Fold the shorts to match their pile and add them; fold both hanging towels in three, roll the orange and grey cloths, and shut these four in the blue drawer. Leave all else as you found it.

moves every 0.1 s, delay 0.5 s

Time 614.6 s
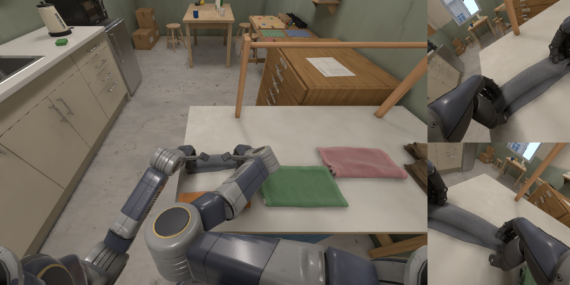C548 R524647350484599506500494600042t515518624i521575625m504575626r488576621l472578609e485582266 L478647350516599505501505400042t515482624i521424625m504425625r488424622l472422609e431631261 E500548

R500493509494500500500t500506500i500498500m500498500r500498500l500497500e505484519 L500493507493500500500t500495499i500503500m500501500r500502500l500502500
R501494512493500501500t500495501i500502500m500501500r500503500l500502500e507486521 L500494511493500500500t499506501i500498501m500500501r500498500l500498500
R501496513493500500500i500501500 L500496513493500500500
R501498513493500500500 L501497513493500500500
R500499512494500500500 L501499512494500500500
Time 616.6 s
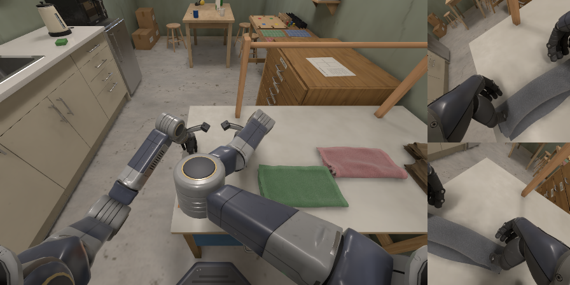C548 R524644363485596477499523597036t515521624i521572625m504573625r488573622l472574609e494572286 L478644361515596478500478403036t515478624i521428626m504427626r488427622l472426609e429617287 E500548

R501506500 L501506499
R501505499 L500505499
R501505499e503500504 L500505498
R501504499 L501504498
R501502500
L501500499
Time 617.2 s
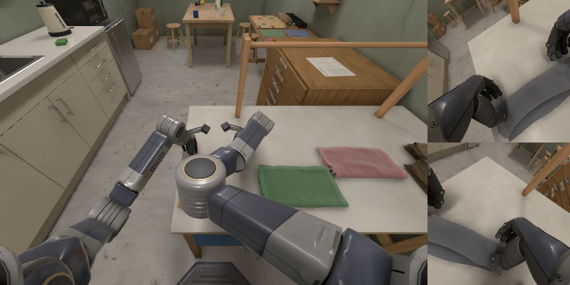C548 R524646364485596477499523597036t515521624i521572625m504573625r488573622l472574609e494574287 L479646361515596478500478403036t515478624i521428626m504427626r488427622l472426609e429619285 E500548

hold
hold
Rt500501500
hold
Rt499501500
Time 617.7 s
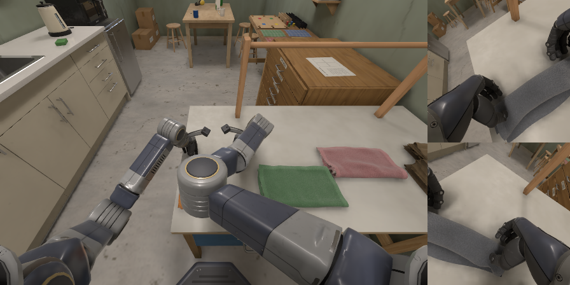C548 R525648364485596477499523597037t515521624i521572625m504573625r488573622l472574609e495574287 L479648361515596478500478403036t515478624i521428626m504427626r488427622l472426609e429619285 E500548

hold
hold
Rt500501500
R501500499 L500500499
R501501499t500502500 L501502499
R501502498 L501503498
R500502498 L501503498
R500502499t499501500 L501502498
L501502498t500501501
R500502499 L501503498
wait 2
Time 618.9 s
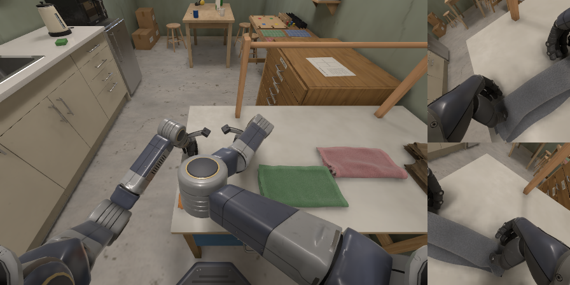C548 R525649364485596477499523597036t515522624i521572625m504573625r488573622l472574609e495575287 L479649361515596478500478403036t515478624i521428626m504427626r488427622l472426609e429620284 E500548

L501502498
Rm501500501
hold
Lt501502500
R500502499499500501500t500505500i500495500m500496500r500495500l500494500 L501502498498500500500t500494500i500506500m500504501r500505500l500505500
R500502499497500501500m500495500 L501502498496500499500
R501502499495500500500t500505500i500495500r500495500 L501502499495500500500t500493499i500506499m500505500r500505500l500505500
R500501500495500500500t500506500i500495500m500496501r500495500l501495500 L501502500495500500500t500493499i500506500m500505500r500505500l500505500
R500501500495500500500i500495500m500496500r500495500l500495500 L501502500495500500500t500493499i500506500m500505500r500505500l500505500
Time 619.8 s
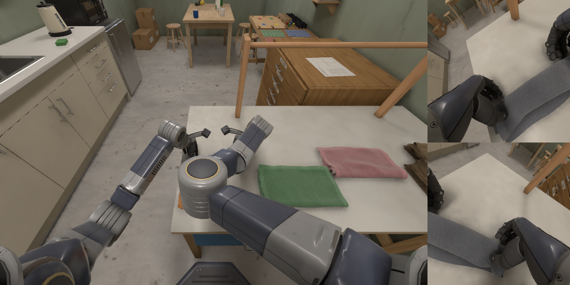C548 R525649364485596478499523597035t515522624i521572625m504572625r488573622l472574609e495575287 L479650361515596479500478402035t515478625i521428626m504428625r488427622l472426609e429620284 E500548

R500501500495500500500t500506499i500495500m500496500r500495500l500495500 L500502500495500500500t500495500m500504500r500505500l500505500
R500502499495500500500t500507499i500495500m500495500r500495500l500495500 L500501500495500500500t500495500i500506500m500504500r500505500l500506500
R500502499495500500500t500507499i500495500r500495500l500495500 L500502499495500500500t500494500i500506500m500504501r500505500l500506500
R500502499495500500500t500502500i500494500m500496501r500495500l500495500 L501503499495500500500t500493499i500506499m500504500r500505500l500506500
R500503499495500500500i500494499m500495500r500495500l500495500 L501503499495500500500t500492499i500507499m500505500r500505500l500506500
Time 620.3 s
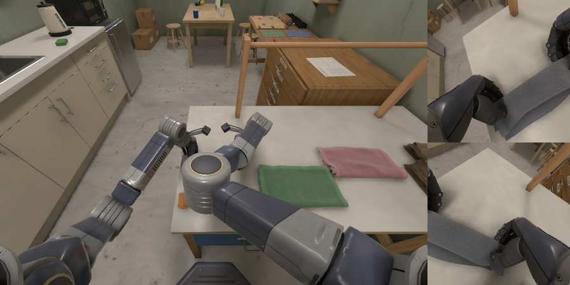C548 R525650364485594469500531595023t515526625i521564625m504564625r488564622l472565609e497575290 L479650361516594470500470405019t515472625i521438626m504437625r488436622l472434609e430618287 E500548

R500503499495500500500i500493499m500495500r500495500l500495500 L501503499495500500500t500497499i500506500m500505500r500505500l500506500
R500503499495500500500i500494500m500495500r500495500l500495500 L500503499495500500500r500505500l500506500
R500503499495500500500t500503499m499495500r500495500l500495500 L500504498495500500500i500506499m500505500r500505500l500506500
R500503498494500500500i500495500m500495500r500495500l501495500 L501503498494500500500i500507498m500504500r500505500l500505500
Ri500493499m500495500r500495500l501495500 L501503498m500504500r500505500
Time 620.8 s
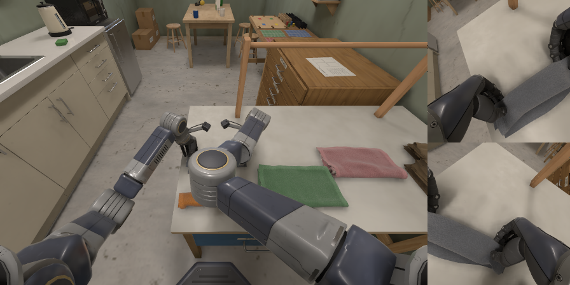C548 R524650364485591462500538592017t515526625i521558626m504558625r488558622l472558609e500575293 L479650361516591462500462407011t515470625i521444625m504443625r488443622l472442609e431615291 E500548

R500502498498500501500m500495500r500495500 L501503498498500500500m500504500r500505500
Rt500508499i500497499m500499500 L501503497m500504501
Rt502526493i499491496m500496497 Lt501478493i498509496m500503498
R500502497t504543485i498483492m501492495 Lt504462485i497518492m500506496
Rt506552475i497477487m501488493 Lt506450475i497524487m501510493
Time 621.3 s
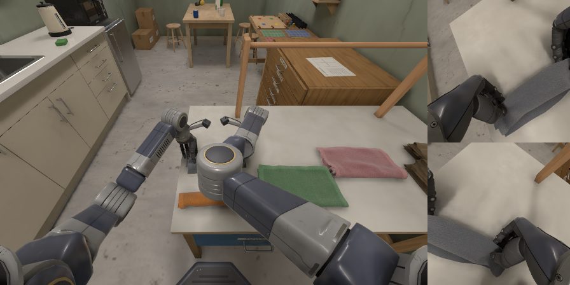C548 R524651364485588454500546589013t515523625i521551626m504551625r487550622l472551609e503575296 L479651360516588455500454411008t515472625i522449626m504450625r487450622l472450610e433612294 E500548

hold
Rt506549475i497476487m501488494 Lt506452475i497525487
Rm500487494 Li497526486m503512494
R500500499501500500500t506549475 L499501499501500500500t507452474
R500497500504500499500m502486494 L499498500504499500500m503513493
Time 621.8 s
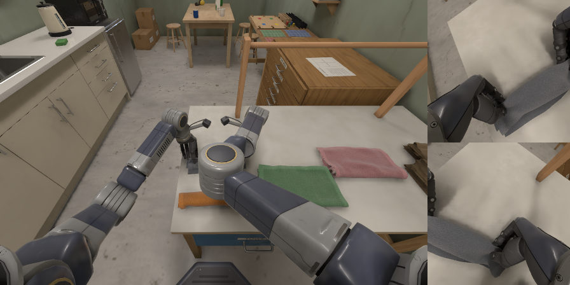C548 R524651364484587454500547588006t515527625i521548625m505549624r487547622l473549609e503575297 L479651360516587454500453412003t515470625i521451625m503451625r487453622l472451610e433612294 E500548

R500493500506500499500m500486493 L498494500506499501500
R500491500508500500500t506550474 L498492501508500501500
R500490501509499500500 L499491501508500500500m501514492
R500490501509499500500 L499490501509500500500
R501491501509500500500 L499490501510500500500
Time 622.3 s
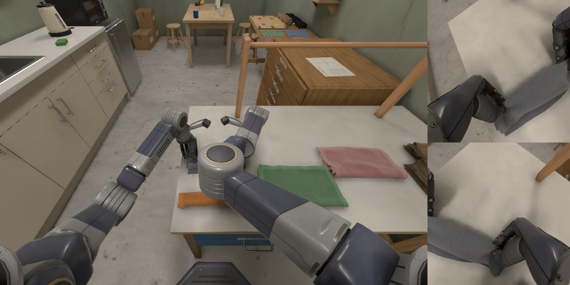C548 R524650364485588456500545589005t516528625i521548625m505549625r487547622l473549609e502575295 L479650360516588456500455411003t515469625i521451625m502451625r487453622l472451610e432613293 E500548

R501492500510500500500 L499491502510500500500
R500492501511500500500e491497490 L499492502511500500500
R500493502512500500500e491499489 L500492503512500500500
R500493502513500500500e492502489 L500493503513500500500
R501494502514500500500e492504488 L500494504514500500500m500516491
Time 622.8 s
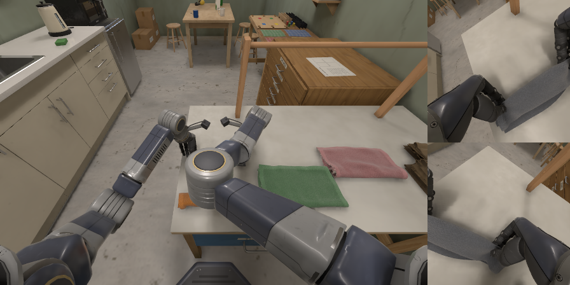C548 R524646365485594470500530595005t516529625i521548625m505549626r487547622l473549609e497574290 L479646362516594471500470405003t515468625i521450625m505449626r487453622l472451610e430616289 E500548

R501494501515500501500 L501494503515500500500
R501496501515500501500 L501495502515500500500
R501497500514500500500 L501497501514500500500
R501498498514500500500 L500498499514500500500
R501499496515500500500 L500499497515500500500
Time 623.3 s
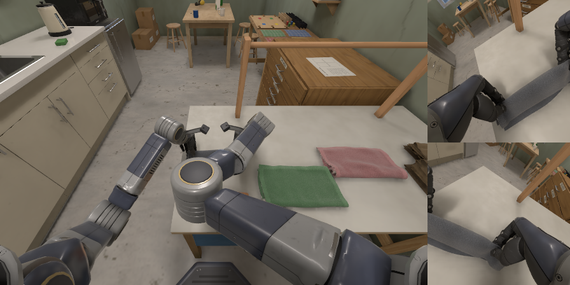C548 R524642368485599493500507600004t516530625i522549625m505550627r487547622l473549609e492574283 L478642365516598493500493400002t516467625i521449626m505449627r487453622l472451610e429621282 E500548

R501500495515500500500 L500499496515499500500
R500500494514500501500e500525478 L501500496514499501500
R501500494514500501500e502525478 L501500495514500500500
R501500494514500500500e504528476 L500500495514500500500
R501500494513500500500t505546475e507531474 L501501495513500500500
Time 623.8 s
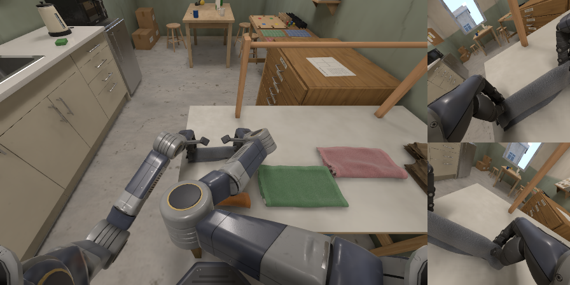C548 R524640368485597520499480598004t516531625i522550626m505551627r487547622l473549609e488582274 L478641366516597520500520402002t516466625i521449626m504448627r487453622l472451610e430628270 E500548

R500500493512500501500e510531473 L501501494512500500500
R500501492512500501500e513529472 L500501493512500500500
R501502492512500500500e515528472 L501502492511500500500
R501503491511500500500 L500503492510500500500
R500503491510500501500 L500503492510500500500
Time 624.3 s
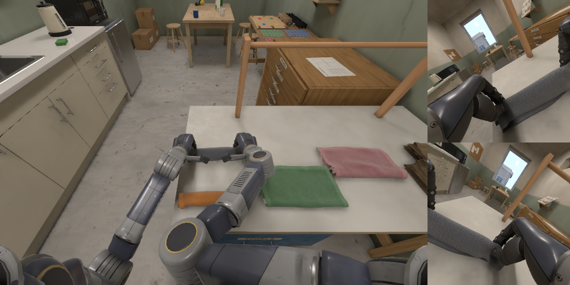C548 R524640367485588545499454589004t516532625i522551626m505551628r487547622l473549609e490597260 L478641365516587546501546411002t516465624i521448626m504447628r487453622l472451610e435634254 E500548

R500502492508500501500 L500503492509500500500
R501502494506500500500 L501502494506500500500
L500501497
hold
R500499499
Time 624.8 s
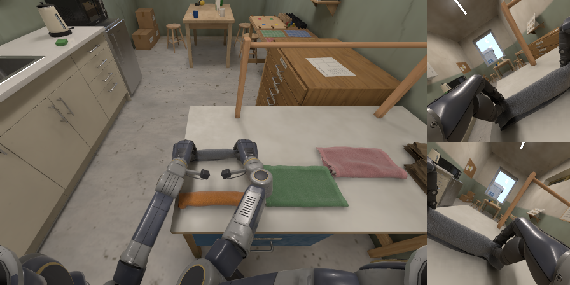C548 R524641363485578561500439579004t516532625i522551626m505552628r487547622l473549609e498612245 L478642363516578561501561421002t516464624i522448626m504447628r487453622l472451610e444636239 E500548

L500499499
R500499498501500500500 L500499497
R501500497 L500499495501500501500
R501501495501500501500 L500500494
R500501494502500501500 L500500493502500500500
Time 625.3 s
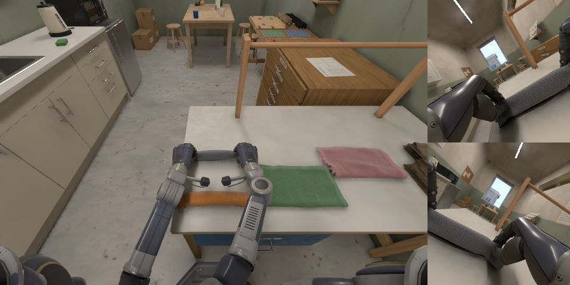C548 R524642362485575564500435576004t516533625i522552626m505552628r487547622l473549609e501616241 L478642361516575565501565424001t516464624i522448626m504447628r487453622l472451610e447636235 E500548

R500501494 L500501493
R501502493501499500500 L500502493
R501503493 L500503493
R500504493 L500504493
R500505494 L500505493
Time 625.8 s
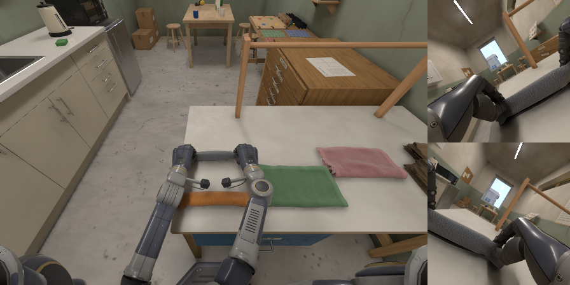C548 R524643360484574566500433574004t516533625i522552626m505552628r487547622l473549609e503617238 L478643359515574566501567425001t516464624i522447626m504447628r487453622l472451610e450635232 E500548

R500505495 L501505494500500501500
R501505496499500500500 L501505496
R500504497 L500505497499500500500
R500503498499500500500
L500501499
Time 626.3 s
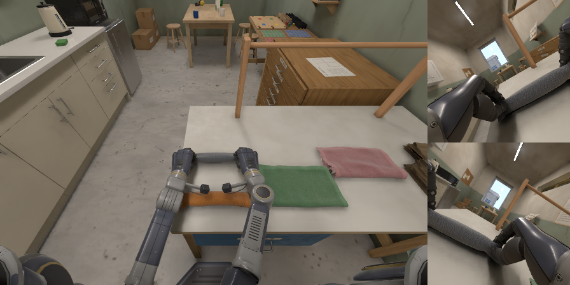C548 R524644358484573566500433574004t516533625i522552626m505552628r487547622l473549609e505619234 L478645356515573566501567426001t516464624i522447626m504447628r487453622l472451610e453634228 E500548

hold
hold
hold
R499500500495500500500t504541479i496476488m500486491r500502500l499503501 L500500500494500500500t504461479i497525487m501514491r500498500l500498500
R499500500489500500500t501521491i499496497m499502497r500508500l496511502 L500500501487500500500t501482492i499505498m500500496r500492500l498490501
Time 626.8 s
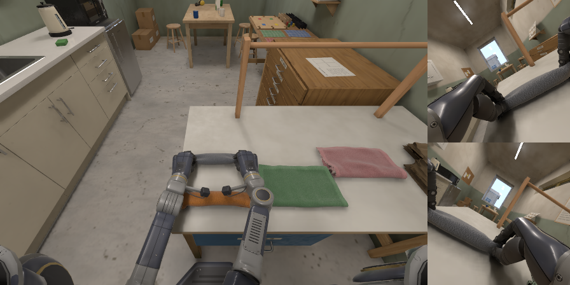C548 R524647356484574565500434575004t516533625i522552626m505552628r487547622l473549609e505619234 L478647355515574565500566425002t516464624i522448626m504447628r487453622l472451610e453634227 E500548

R499499501485501500500t499495499i499515500m499515499r499527502l498520501 L500499501484500499500t499508500i500485500m499481500r499477500l499478501
R500498501484500500500t499485500i499522499m500522498r499526500l501523500 L501498501484500499500t499518500i499479499m499480498r499475500l500478500
R500497501484500500500t499481501i499521498m500520498r500519500l502517499e474463537 L501498501484500500500t499522501i499478498m500482498r501481500l502482499
R501498501484500499500t499485500r501508498 L501497501484500500500t499516501i499486498m500490498r501490499l502490499
R501498501484500499500t500495500i500504499m500504499l501505499 L501498501485501500500t500505500i500496499m500496499l501495499
R501499500485500500500t500501500i500499500m500499500 L500498500486500500500m500499500
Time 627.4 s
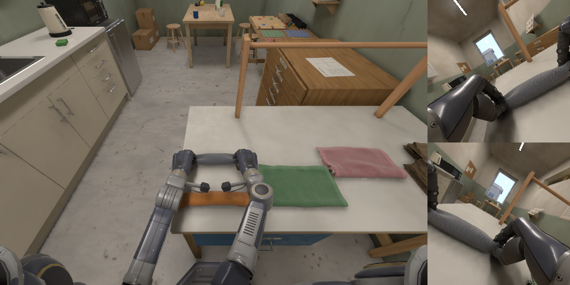C548 R524647357484583554500445584008t516534623i522558627m504558627r487556623l470558611e496611242 L478647355515583553501554416006t516463623i521443627m504441627r487445622l471441611e449635233 E500548

R500499499487500500500 L500498499487500500500t500498500m500501500e483493532
R500499498488499500500 L501498499488500500500
R500498498490499500500 L500499498489500500500
R501498498491500500500 L501499498491500500500
R501499496493500500500 L500499497493500500500
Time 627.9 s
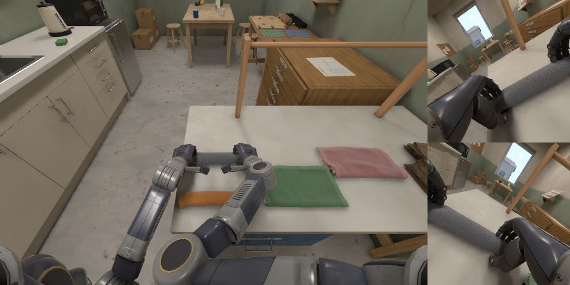C548 R524646356484595528500472596045t515517624i521577625m504577625r487576622l472577610e487592259 L478647355516595527500528404044t515483624i521424625m504424625r487424621l473423609e439635250 E500548

R501499495495500499500 L500499495495500500500
R500499495496500500500 L501499495496500500500
R501499495497500500500e499493504 L501499495
R501500496e499495502 L501499496499500500500
R501500496 L501499496m500501501
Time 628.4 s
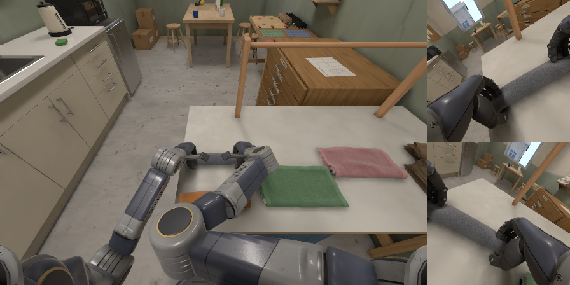C548 R524646355484598510500490600042t515518624i521576625m504576625r488576621l473578609e486583268 L478647354516598509501509400043t515482624i521424625m504424625r487424621l473422609e434632261 E500548

R501499497
R501498498 L500499498
R500496499 L500497499m500501500
R500494499 L500494499
R500492498 L501492498
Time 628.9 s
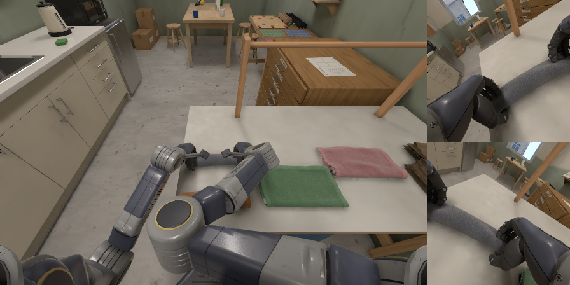C548 R524646353484599505500495600042t515518624i521576625m504576625r488576621l473578609e485580268 L478646351516599505501505400043t515482624i521424625m504424625r487424621l473422609e434632262 E500548

R500491498 L501490498
R500488498 L501488498
R501486498 L500486498
R501485497 L500485497
R501485497 L501485496
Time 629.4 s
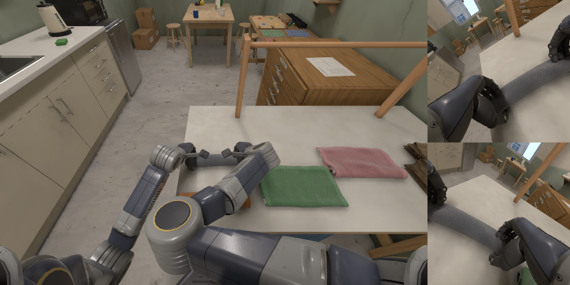C548 R524644352485599505500495600042t515518624i521576625m504575625r488576621l473578609e485579268 L478644351516599505501505400042t515482624i521424625m504425626r487424621l473422609e434631263 E500548

R501491497 L501490497
hold
R501499499
hold
hold
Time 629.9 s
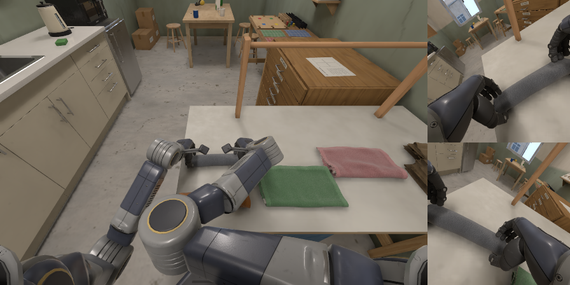C548 R524637351485599505500495600042t515518624i521576625m504575625r488576621l473578609e483575267 L478637350516599505501505400042t515482624i521424625m504425626r487424621l473422609e433630266 E500548

B495500500
B486499500
B475498500
B465496501
B456496501
L501498498500500501500 B448495501
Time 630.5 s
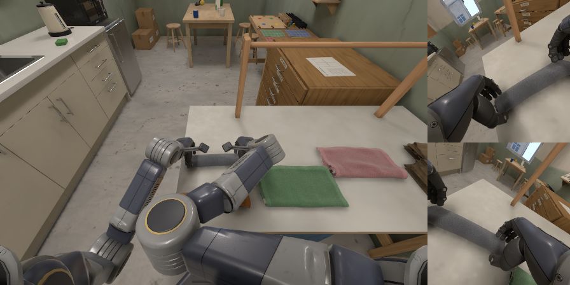C548 R524636351485599505500495600042t515518624i521576625m504575625r488576621l473578609e483575266 L478636350516599505501505400042t515482624i521424625m504425626r487424621l473422609e433630266 E500548

B442495501
B438495501
B435495501
B433494501
B433494501
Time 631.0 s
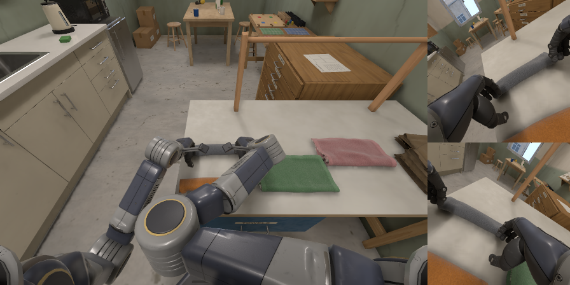C548 R524636350484599505500495600042t515519624i521576625m504575625r488576621l473578609e483575266 L478636349516599505501505400042t515482624i521424625m504425626r487424621l473422609e432630266 E500548

B435494501
L501500500 B439494501
B443495501
B449496501
B457496501
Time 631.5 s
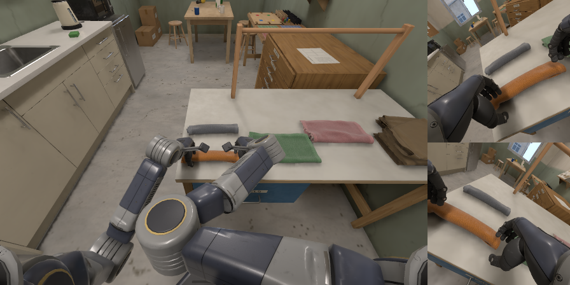C548 R524636351485599505500495600042t515519624i521576625m504575625r488576621l473578609e483575267 L478636350515599505501505400042t515482624i521424625m504425626r487424621l473422609e433630267 E500548

B466497501
B476498500
B486499500
hold
hold
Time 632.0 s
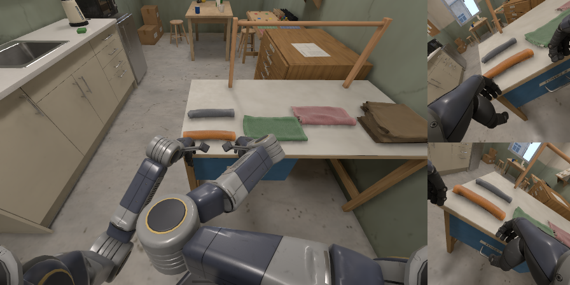C548 R524636352485599506500494600042t515519624i521576625m504575625r488576621l473578609e484575268 L478636351515599505501505400042t515482624i521424625m504425626r487424621l473422609e433630268 E500548

hold
hold
hold
hold
hold
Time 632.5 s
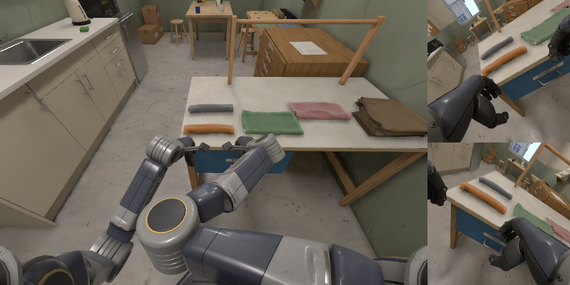C548 R524636351485599505500495600042t515519624i521576625m504575625r488576621l473578609e484575267 L478636350515599505501505400042t515482624i521424625m504425626r487424621l473422609e433630267 E500548

R500500500
hold
hold
R503506497503500500500t500505500i500496500m500495500r500495500l500496500
R505514496506500499500
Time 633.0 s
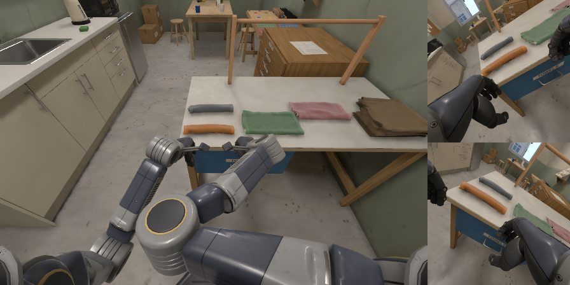C548 R524636351484599505500494600042t515519624i521576625m504575625r488576621l473578609e483575267 L478636350515599505501505400042t515482624i521424625m504425626r487424621l473422609e432630267 E500548

R506519495508501498500i500496500m500495500r500495500l500496500
R507520495509501498500t500503500i500496500m500497500r500497500l500497500
R507522494509501498500t500503499i500499500m500499500r500498500
R507524494510501498500t501513497i500494499m500497499e508532478
R506525495511500498500t500502500i500499500m500499500e511534474
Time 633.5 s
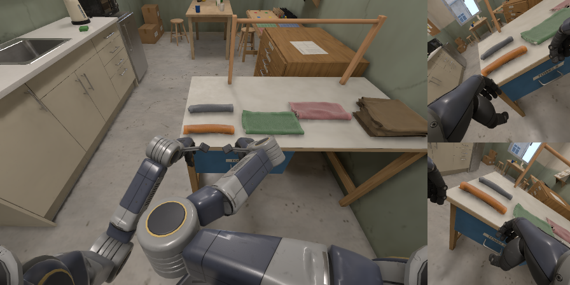C548 R525639351485598509500490600036t515522624i521573625m504572625r488573621l473575609e484579265 L478636350515599505501505400042t515482624i521424625m504425626r487424621l473422609e433630267 E500548

R505526496512500498500t500509498i500495499m500497499
R504526496512501497500t499494502i500501501m500501501
R503527496512501497500
R502527499513501498500
R502526503513502498500i500501500
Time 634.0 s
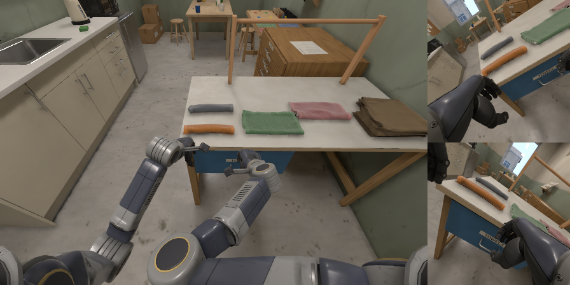C548 R528651349489596527500473596021t516531623i521567625m504568625r488570621l472572609e487596253 L478636350515599505501505400042t515482624i521424625m504425626r487424621l473422609e433630267 E500548

R503522506511502499500e541532477
R503519507510501499500t500499500e543528485
R503517508508501499500e551528487
R502514507506501499500e540520494
R502511505505501500500e515507503
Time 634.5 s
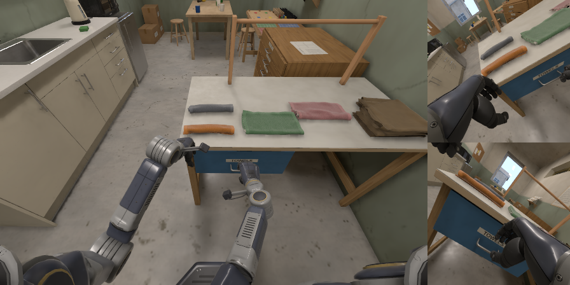C548 R530666350495587549500451587028t515526625i521568625m504569626r488570621l472572609e504618234 L478636350515599505501505400042t515482624i521424625m504425626r487424621l473422609e432630267 E500548

R501509504504500500500e494498509
R502507504504501499500e484495514
R502507505505501499500
R502510507506500499500
R503515511506500499500
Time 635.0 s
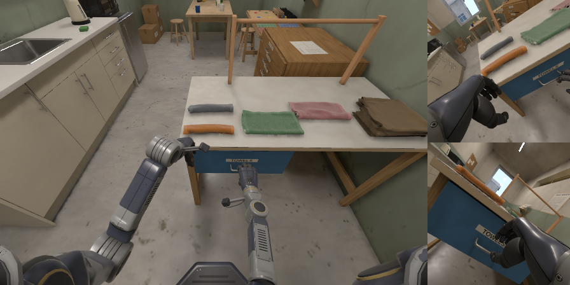C548 R531675354498580560500440580029t515525625i521569625m504569626r488570621l472572609e523629229 L478636350515599505501505400042t515482624i521424625m504425626r487424621l473422609e432630267 E500548

R503517513506501499500
R502515514504501500500
R500513513503500500500
R500511511
R500507508501500500500
